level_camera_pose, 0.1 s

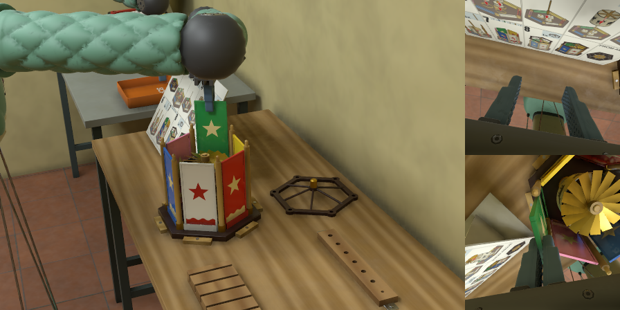R -85 653 1671, 0 100 0, -18 0 -98, 4. L -236 647 1926, 0 100 0, 33 0 -94, 50. Base. Camera 920, -2 43 90, 100 4 0
R479663668500600500482500402004 L441662731500600500533500406050 B500500500

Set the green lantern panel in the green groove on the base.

R479674667500600500482500402000
